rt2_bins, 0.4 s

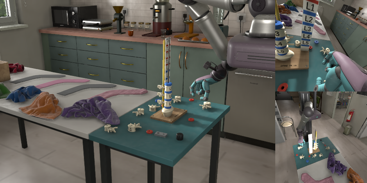R 344 -208 64, 18 25 -95, 84 -54 2, 27, tips 16 17 106, 17 76 107, 6 43 75, -10 40 66, -21 39 59. Base. Camera -64 1127 561, 45 -83 -32, -88 -47 -1

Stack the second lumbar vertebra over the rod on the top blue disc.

0 112 85 113 134 132 211 183 128 128 128 128 128 128 128 128 128 128 128 128 128 128 128 128 128 128
